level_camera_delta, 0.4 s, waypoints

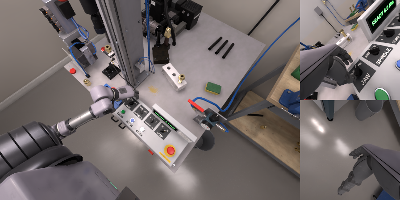R 220 1047 -437, -28 72 -64, 51 68 53, 96, tips 15 -12 123, 26 106 124, 5 106 125, -16 106 122, -40 102 103. L -111 704 286, 12 99 7, -87 14 -46, 39, tips 13 -21 124, 23 -75 125, 5 -75 125, -11 -40 66, -27 -37 60. Base. Head 40 68. Camera 1635, 0 93 37, 100 0 0

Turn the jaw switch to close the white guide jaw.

R501499498500500500500t500500500i500500500m500500500r500500500l500500500 L508501481499500500502t502502500i500500500m500500500r500500500l500500500 B500500500 E499500
